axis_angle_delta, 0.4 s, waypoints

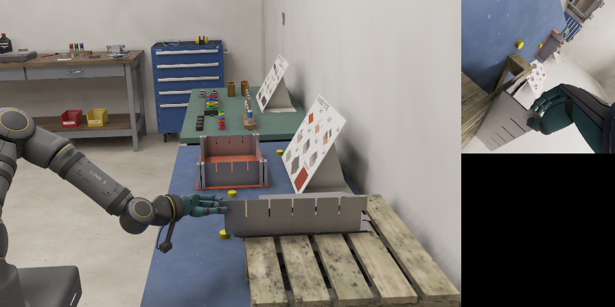R 496 303 957, 99 -2 -13, 2 100 0, 11, tips 12 28 104, 20 51 105, 5 51 105. Base. Camera 490 -741 1444, 3 95 -32, 100 -4 -3

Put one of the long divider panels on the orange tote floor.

position: 3.2 -0.1 -0.1; rotation: 0.03 1.00 -0.03 32.1; gripper: 1.2; thumb: 0.1 -0.1 0.0; index: 0.0 -0.1 0.0; middle: 0.0 0.0 0.0
base: 0.0 0.0 0.0
